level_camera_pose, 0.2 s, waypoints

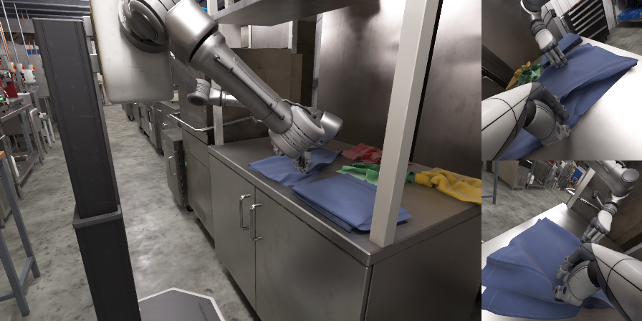R 241 400 1014, 0 100 0, -41 0 91, 12, tips 16 37 135, 25 65 135, 7 65 135, -11 66 131. L 178 402 1263, 1 100 -1, -57 1 82, 9, tips 16 -38 134, 25 -64 136, 6 -62 135, -11 -56 132. Base. Camera 1280, -1 32 95, 100 2 0
R560600504500600500459500591012t500500500i500500500m500500500r500500500 L545600566501600499443501582009t500500500i500500500m500500500r500500500 B500500500

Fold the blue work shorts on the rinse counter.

R560600504500600500459500591013t500499500 L543602569500600500443500582008t499500500i499503499m500501500
